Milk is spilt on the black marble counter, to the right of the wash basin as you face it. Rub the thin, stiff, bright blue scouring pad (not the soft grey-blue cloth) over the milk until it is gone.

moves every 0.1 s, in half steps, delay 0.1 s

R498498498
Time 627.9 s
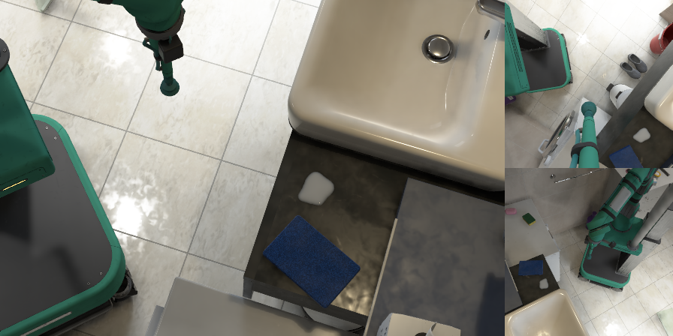C568 R473815412500600500590500544040e381711403

R509500488500496500500
R525502473500488500500
R544504454500480500500
R559508435500474500500
R569512425500470500500
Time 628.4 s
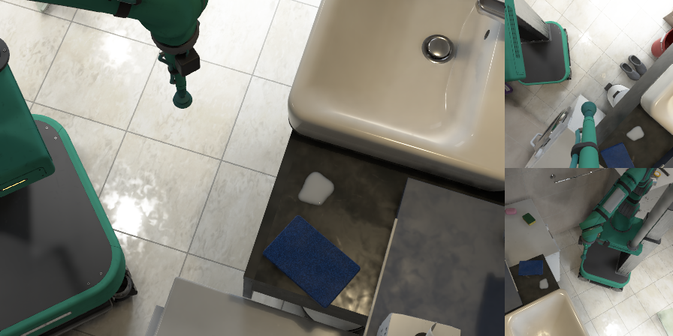C568 R482816403499600500583500556040e390713401

R570514423500468498500
R571514425500468498500
R571514425498468498500
R571516425498468498500
R571518427500468498500
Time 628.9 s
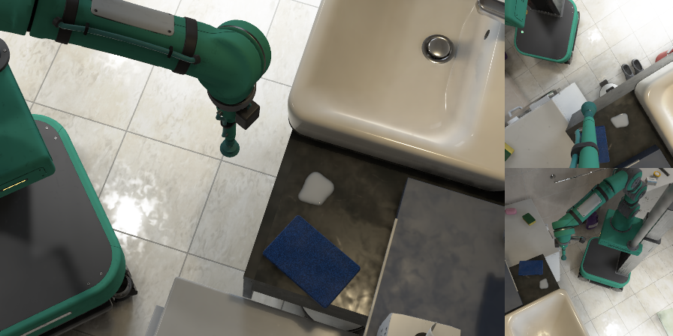C568 R504821380499600501560500580040e410721394

R569522427500468498500
R569524427498468496500
R567528429498470496500
R565532431498472498500
R561538435500472498500
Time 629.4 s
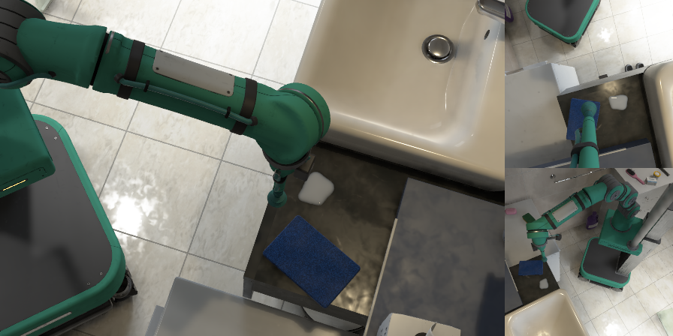C568 R521829363499600500537500593040e429737385

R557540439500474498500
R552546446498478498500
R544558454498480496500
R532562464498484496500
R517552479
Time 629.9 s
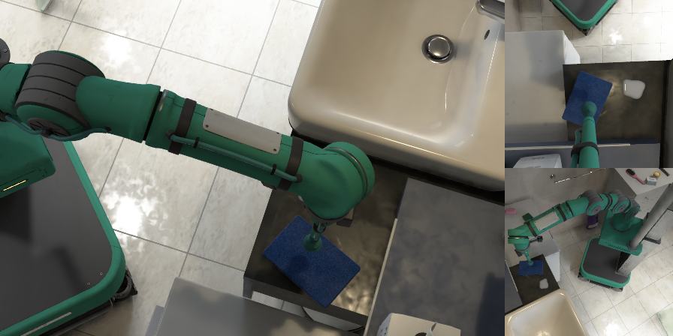C568 R534844349499600500517500598040e443756376

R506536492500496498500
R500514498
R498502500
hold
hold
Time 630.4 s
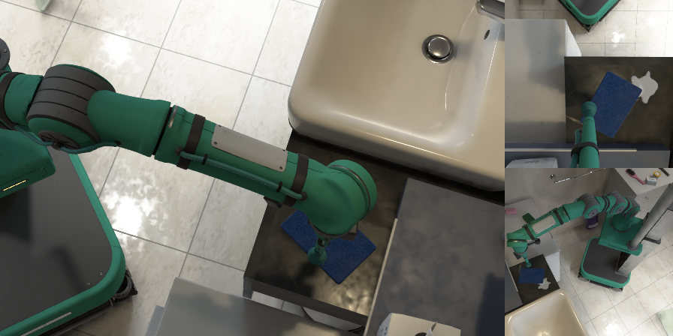C568 R535849348500600500516500599040e444759376

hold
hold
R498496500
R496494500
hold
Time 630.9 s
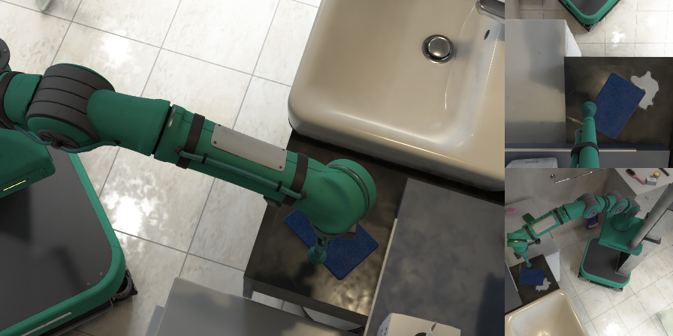C568 R535848348500600500516500599040e443758376

hold
hold
R509504520
R522510539
R528520551
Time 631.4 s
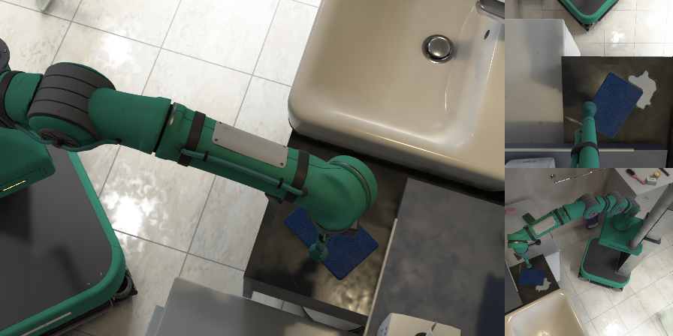C568 R538850353500600500516500599040e445760377

R530524551500500498500
R524534543
R517538531
R509538518
R504532508500500498500
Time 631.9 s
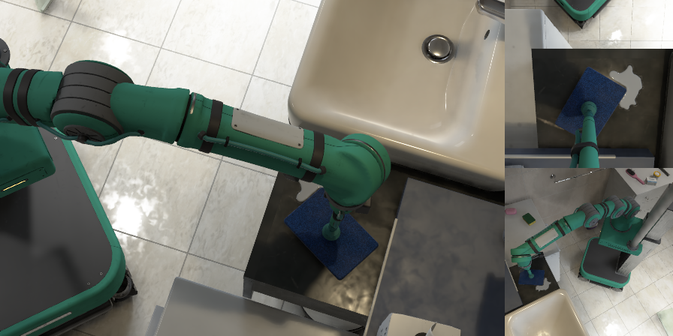C568 R543859362500600500516500599040e450768382

R500524502
R496520502
R490512510500488500500
R483506521500474502500
R481502525500470502500
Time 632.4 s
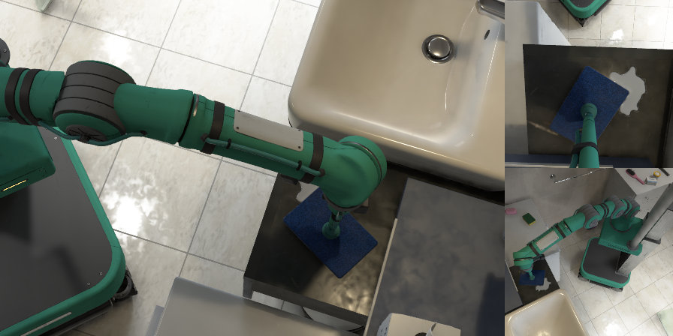C568 R542863364501600500507500600040e449767383

R481502527500470502500
R481502529500468500500
R483502531500468500500
R488502533500470502500
R492502534500474502500
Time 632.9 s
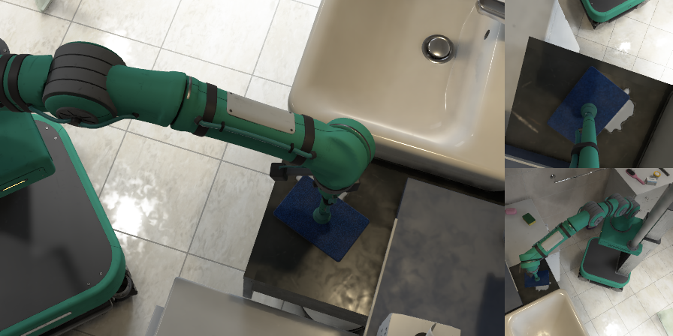C568 R539863372500600500479500598040e447762387

R494502534500478500500
R498500534500480500500
R500502536500484500500
R502504536500488500500
R504500534500490500500
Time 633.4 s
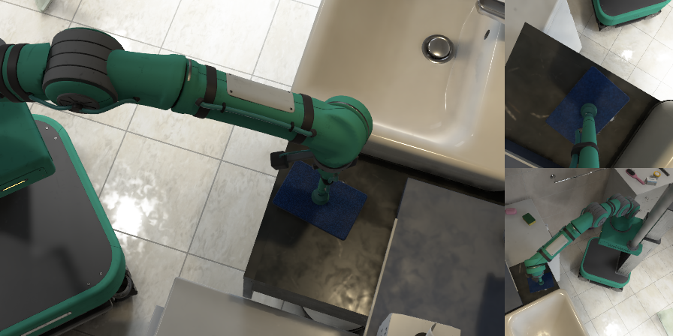C568 R539863381500600500463501593040e447760391

R506500534500492502500
R508502534
R507502532502498500500
R507502530
R505502522500498500500
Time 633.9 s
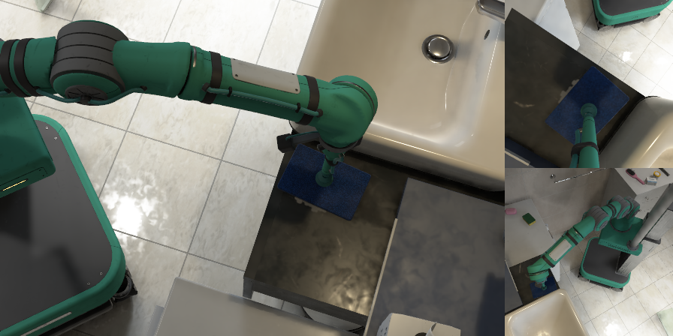C568 R542863390500600500459500591040e449763395

R496502498
R487500469
R475502437
R470502421
R475502429
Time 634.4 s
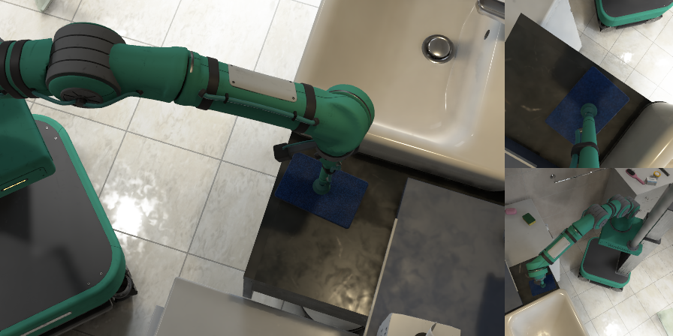C568 R538863380500600500459500591040e446760391

R482502451
R494502490
R505500528
R519500561
R526502577
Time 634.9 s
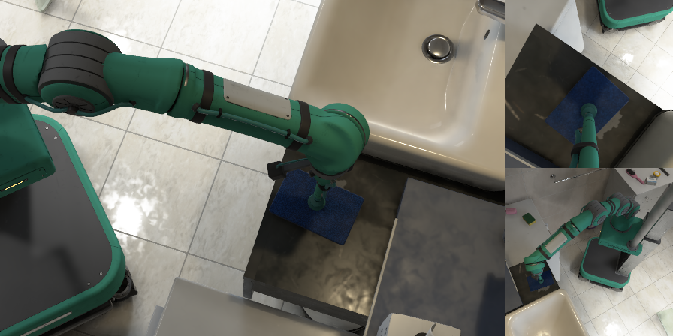C568 R539863380500600500459500591040e447760391

R521502569
R514500549
R501502512
R489502472
R477500437
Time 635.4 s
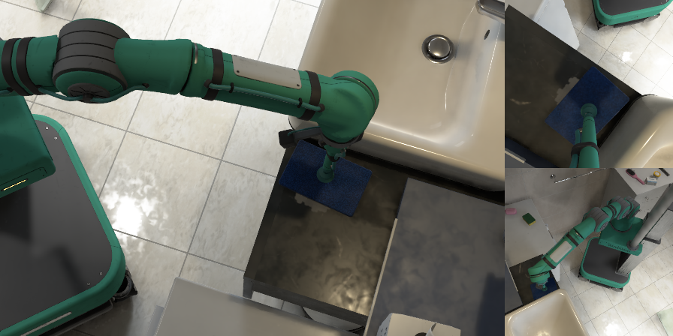C568 R541863386500600500458500591040e448762395

R470500421
R475502431
R482502453
R494502490
R507500528
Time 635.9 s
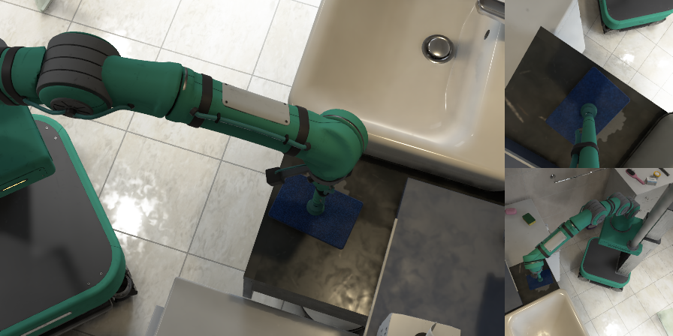C568 R537863374500600500459500591040e445759388

R519500561
R524502579
R521502571
R514500551
R501500512
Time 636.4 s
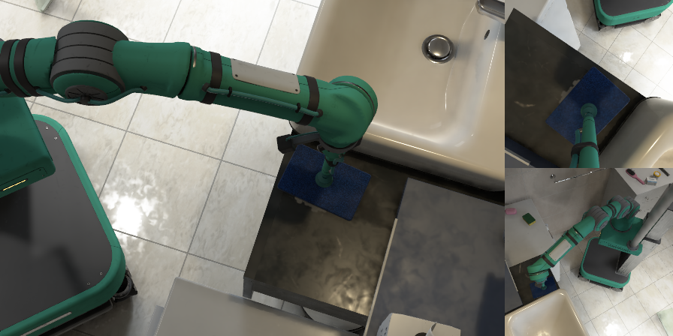C568 R542863390500600500459500591040e449763396

R489502472
R477502439
R472500423
R475500431
R480500449
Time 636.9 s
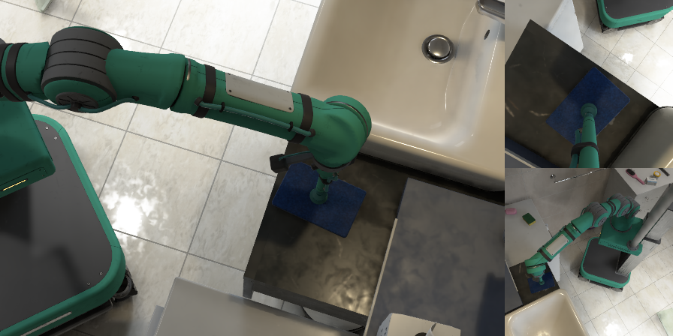C568 R537863375500600500459500591040e446759389

R489502472
hold
hold
hold
R505500518500486500500
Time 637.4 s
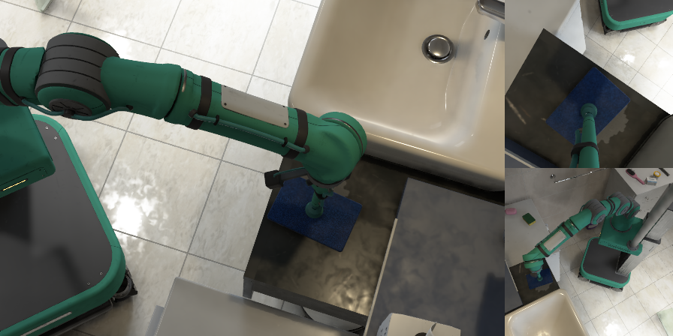C568 R536863373500600500457500591040e445758387

R512500537500474500500
R519500563500480500500
R524502579500492500500
R521502573
R516500551
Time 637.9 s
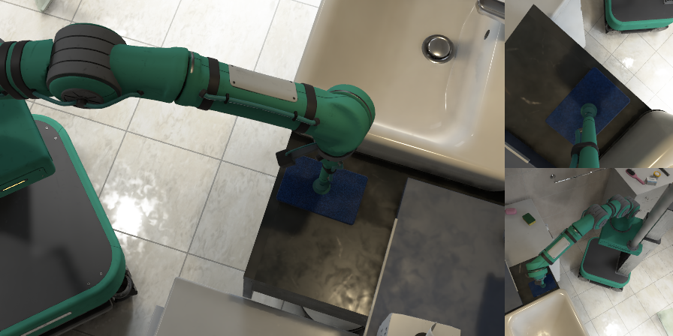C568 R541864388500600500447500585040e448762395

R503500512
R489502472
R477500439
R470500423
R475500431
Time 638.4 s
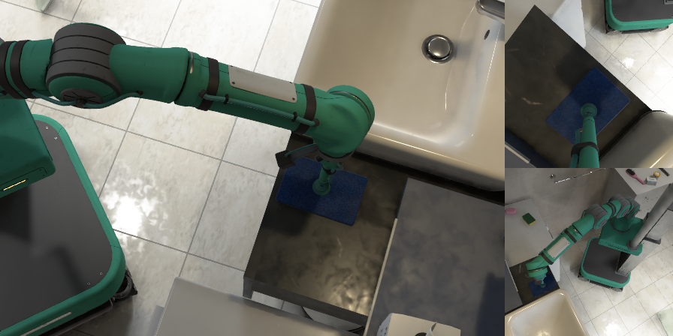C568 R538863380500600500447500585040e446760391

R482502453
R496502492
R507500528
R519500561
R526502579
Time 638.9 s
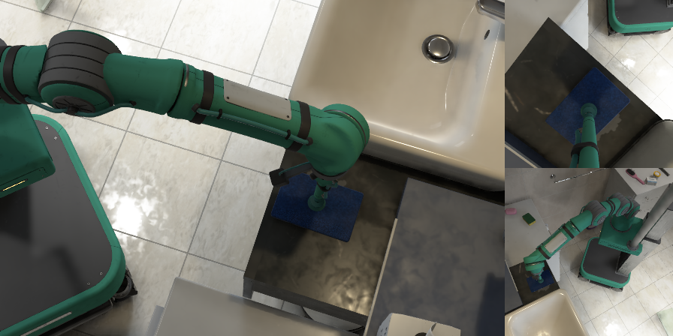C568 R539863382500600500447500585040e447760391

R523502573
R514500551
R501500512
R489500472
R477500439
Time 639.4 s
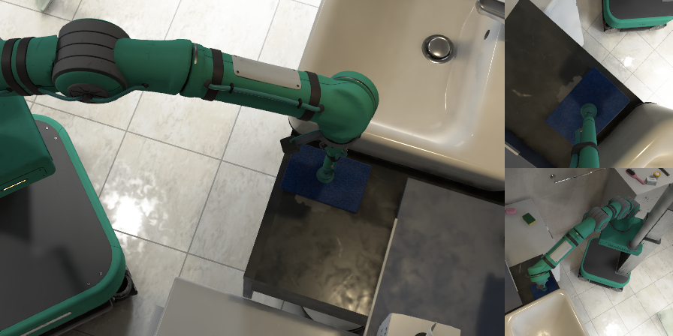C568 R541863388500600500447500585040e448762394

R472502423
R475502431
R482500453
R496500492
R507500530
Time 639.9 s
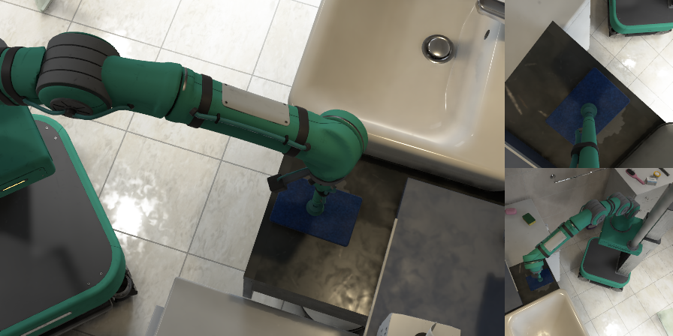C568 R537863374500600500447500585040e445759388

R519502563
R524502579
R521502571
R516500549
R503500512
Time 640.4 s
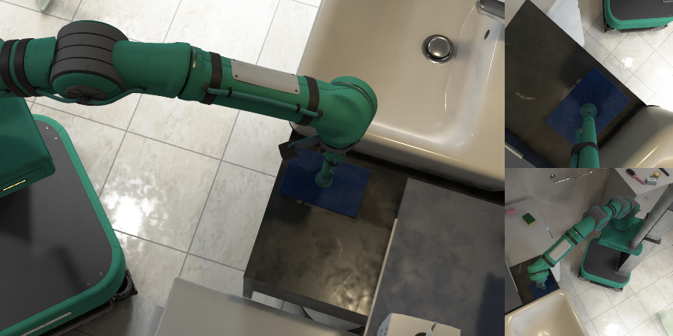C568 R542864390500600500447500585040e449763396

R489500474
R477500439
R472500423
R475500431
R482500453
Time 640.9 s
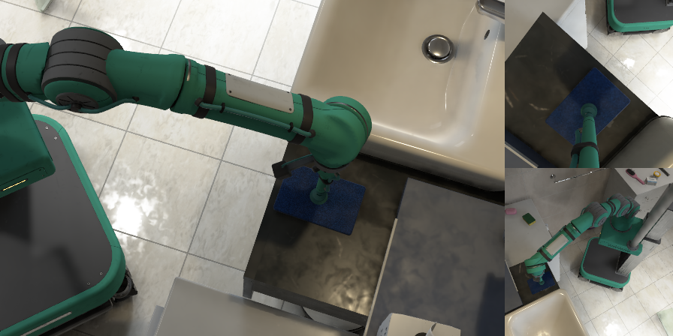C568 R537863375500600500447500585040e446759389

R496502492
R507502530
R519500561
R524500579
R521500571
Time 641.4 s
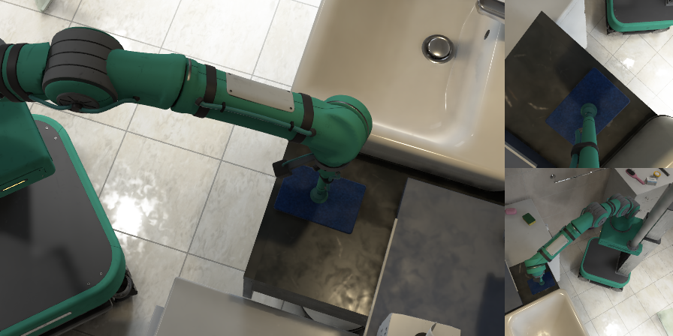C568 R540864384500600500447500585040e448761393

R516500551
R503500512
R491500474500502500500
R481500443500506500500
R478502425500512500500
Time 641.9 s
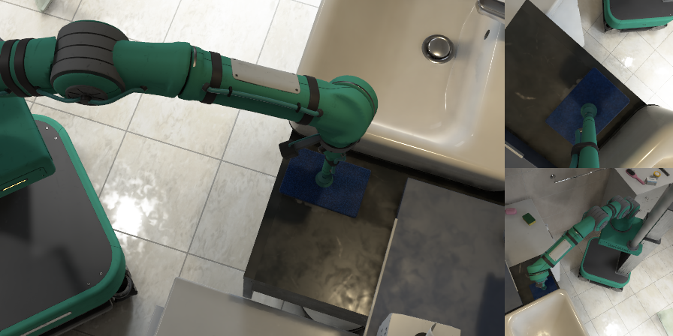C568 R540863384500600500449500586040e448761393

R478500413502522500500
R480500411500528500500
R482500415500532500500
R486502425500536500500
R491500430500536500500
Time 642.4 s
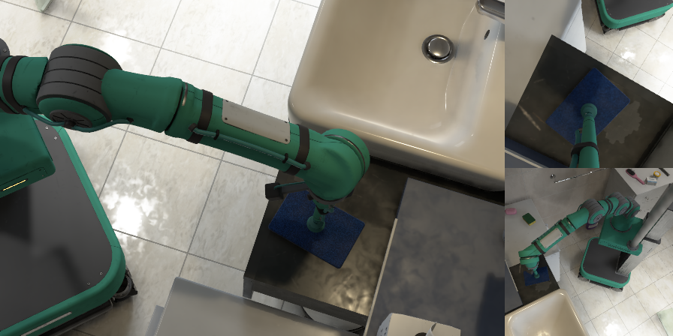C568 R536863362500600500473499596040e445761382

R493500438498536500500
R496500448498532500500
R496502460500528500500
R497500470500520500500
R497500480500514498500
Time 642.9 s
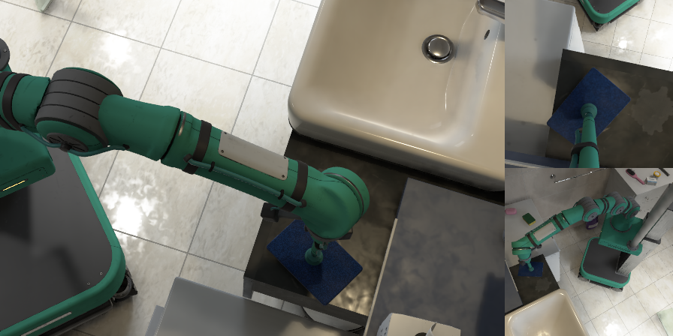C568 R535863349500600500500500600040e445763376

R498500490
hold
hold
R498482500
R498462500
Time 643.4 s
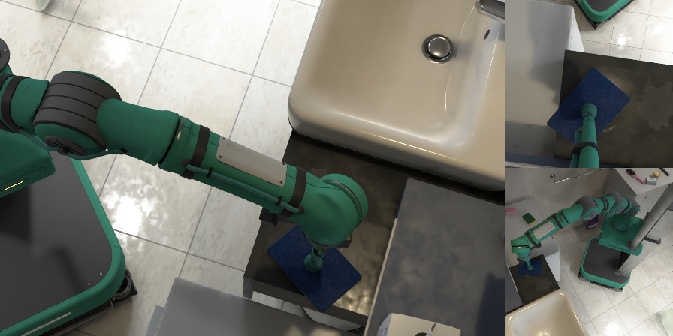C568 R535862348500600500502500600040e445762375

R494436502
R488416505
R480406509
R470410511
R459414514500502502500
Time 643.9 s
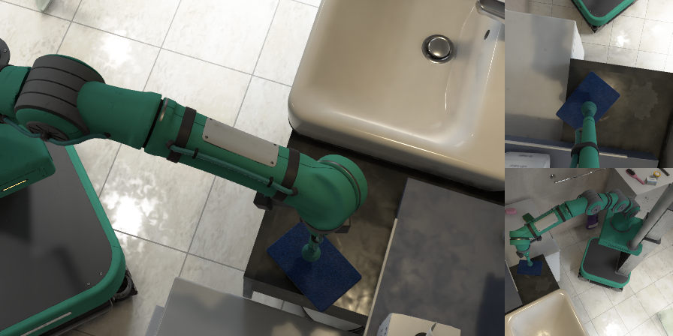C568 R530840350501600500502500600040e439750377

R451422516
R453442516500500502500
R461462514
R476482507
R492492502
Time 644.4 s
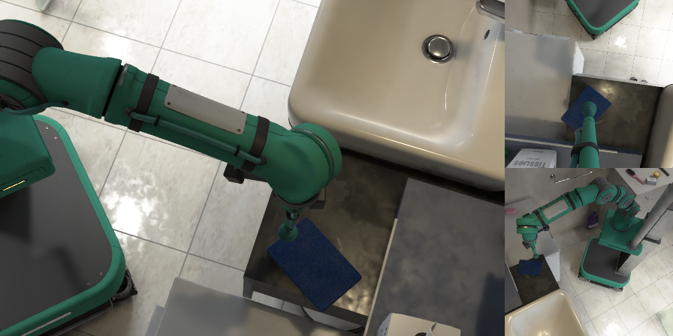C568 R521829353501600500503500600040e429738380

hold
hold
hold
hold
hold
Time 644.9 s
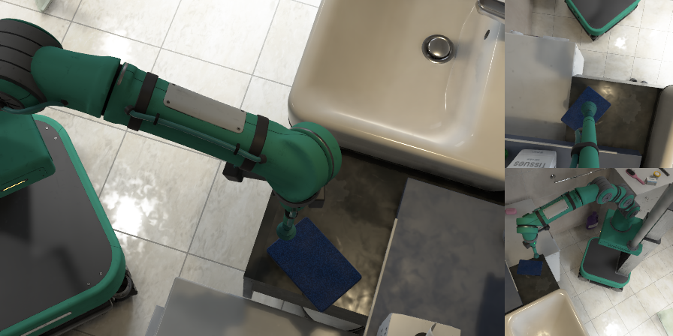C568 R521829353500600500503500600040e429738380

hold
hold
hold
hold
hold
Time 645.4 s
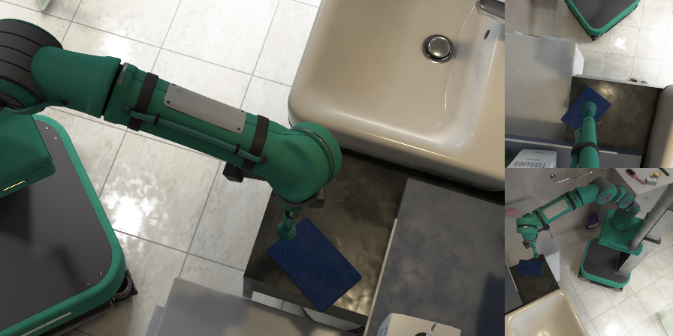C568 R521829353500600500503500600040e429738380

hold
hold
hold
hold
hold
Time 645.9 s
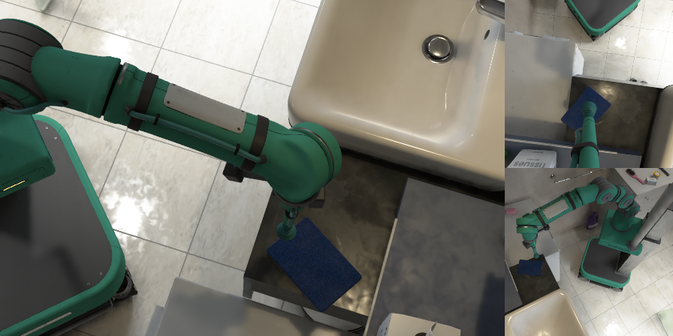C568 R521829353500600500503500600040e429738380

done
